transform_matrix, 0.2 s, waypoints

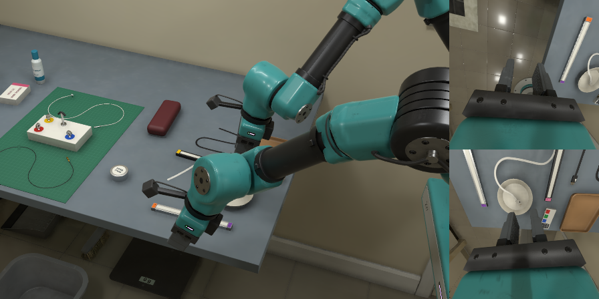R 630 -87 950, 21 2 -98, 4 -100 -1, 24. L 710 197 943, 39 -5 -92, -13 -99 0, 36. Camera 530 912 1754, 11 -77 -63, -98 -17 4
right matrix: 0.976 0.044 0.215 0.630 0.041 -0.999 0.020 -0.087 0.216 -0.011 -0.976 0.950; gripper: 0.024
left matrix: 0.913 -0.128 0.386 0.710 -0.117 -0.992 -0.053 0.197 0.390 0.003 -0.921 0.943; gripper: 0.036

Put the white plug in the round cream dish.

right matrix: 0.976 0.044 0.213 0.628 0.041 -0.999 0.018 -0.090 0.214 -0.009 -0.977 0.957
left matrix: 0.913 -0.128 0.387 0.710 -0.117 -0.992 -0.052 0.197 0.390 0.003 -0.921 0.943
